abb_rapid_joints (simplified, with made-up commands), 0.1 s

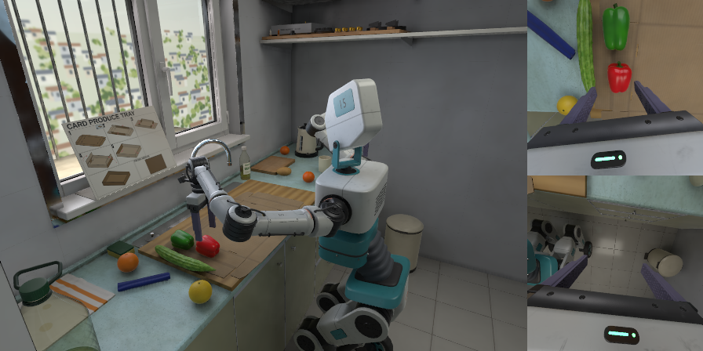R joints 125 0 62 114 47 97 54, 138 -507 212, 0 0 -100, 0 -100 0, 128. L joints 112 58 -92 87 101 -107 41, 474 366 138, -1 1 -100, 19 -98 -1, 90. Torso joints 213. Base. Camera -258 1123 761, 49 -79 -37, -86 -52 -3
T_ROB_R: MoveAbsJ [124.9,-0.4,62.0,114.3,46.7,96.7,54.4], v10, fine, tool0;
T_ROB_R: g_MoveTo 128.0;
T_ROB_L: MoveAbsJ [112.3,57.7,-92.5,86.6,101.2,-107.4,41.1], v10, fine, tool0;
T_ROB_L: g_MoveTo 89.6;
Set_torso [212.5];
Set_base [0.0,0.0,0.0];

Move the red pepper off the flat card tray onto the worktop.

T_ROB_R: MoveAbsJ [125.0,-0.4,61.9,114.3,46.6,96.7,54.4], v10, fine, tool0;
T_ROB_L: MoveAbsJ [111.6,56.7,-92.3,86.6,101.2,-106.2,41.5], v150, fine, tool0;
Set_base [-0.1,0.0,0.0];
